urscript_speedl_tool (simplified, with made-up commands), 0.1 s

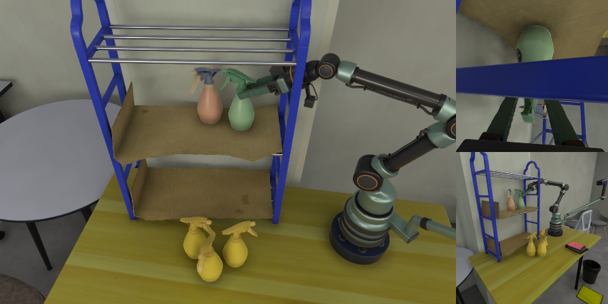R 51 533 799, -76 53 37, -44 0 -90, 41. Camera 982, 0 69 72, 100 0 0

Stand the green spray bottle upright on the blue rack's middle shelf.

speedl(in_tool([0.023, -0.025, -0.122, 0.05, -0.06, -0.07]), a=5)
rq_move(123)
